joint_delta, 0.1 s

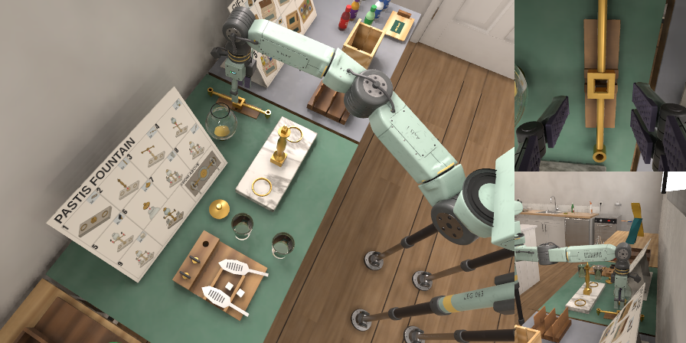R joints 39 101 -93 37 -80 97 2, 879 -236 91, 0 0 -100, -6 -100 0, 58. Torso joints 618. Base. Camera 625 422 961, 11 -42 -90, -94 -34 4

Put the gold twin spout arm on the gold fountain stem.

R497499498493497495501500 B500500500
